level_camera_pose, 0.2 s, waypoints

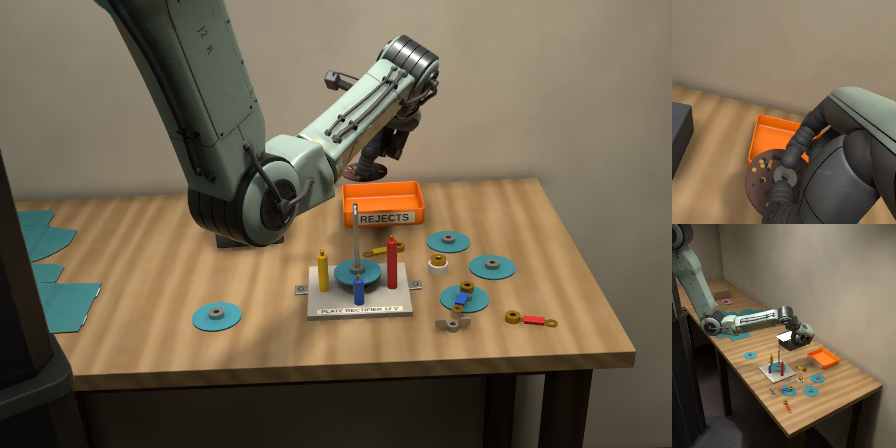R 23 527 1179, -31 95 6, 23 1 97, 7, tips 23 37 129, 25 72 131, 8 54 76, -14 52 67. Base. Camera 1528, -2 47 88, 100 5 0
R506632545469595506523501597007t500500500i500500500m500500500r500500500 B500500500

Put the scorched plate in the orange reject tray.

R507638554471595512539500592000t503524487i504477485r500499501
